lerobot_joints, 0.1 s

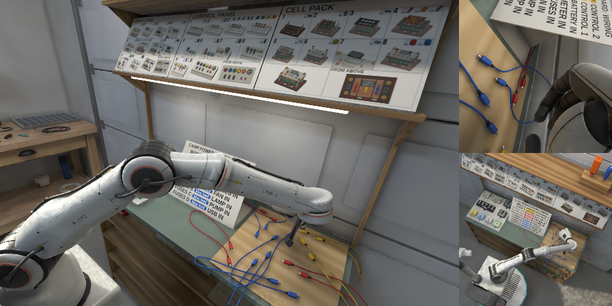R joints 49 47 65 -102 -80 50, 691 -438 119, 57 -22 -79, 36 93 0, 9, tips 24 45 154, 25 89 156, 9 62 106, -14 57 94, -30 55 84. Torso joints 489. Base. Camera 11 -547 662, 78 48 -40, 55 -83 6
{"j1.pos": 48.6, "j2.pos": 46.6, "j3.pos": 64.8, "j4.pos": -102.1, "j5.pos": -80.1, "j6.pos": 50.2, "grip.pos": 7, "thumb_x.pos": 24.4, "thumb_y.pos": 44.8, "thumb_z.pos": 154.4, "index_x.pos": 24.9, "index_y.pos": 89.1, "index_z.pos": 156.1, "middle_x.pos": 8.7, "middle_y.pos": 61.6, "middle_z.pos": 105.7, "ring_x.pos": -13.7, "ring_y.pos": 56.8, "ring_z.pos": 94.0, "little_x.pos": -30.4, "little_y.pos": 55.4, "little_z.pos": 84.3, "t1.pos": 488.5, "forward.pos": 0.0, "left.pos": 0.0, "turn_left.pos": 0.0}

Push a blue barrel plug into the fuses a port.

{"j1.pos": 48.2, "j2.pos": 49.8, "j3.pos": 59.8, "j4.pos": -102.2, "j5.pos": -81.8, "j6.pos": 51.9, "grip.pos": 7, "thumb_x.pos": 24.3, "thumb_y.pos": 44.5, "thumb_z.pos": 155.1, "index_x.pos": 24.8, "index_y.pos": 89.0, "index_z.pos": 155.9, "middle_x.pos": 8.6, "middle_y.pos": 61.6, "middle_z.pos": 106.0, "ring_x.pos": -13.8, "ring_y.pos": 56.7, "ring_z.pos": 94.7, "little_x.pos": -29.8, "little_y.pos": 55.4, "little_z.pos": 84.9, "t1.pos": 488.6, "forward.pos": -0.1, "left.pos": -0.2, "turn_left.pos": 0.0}
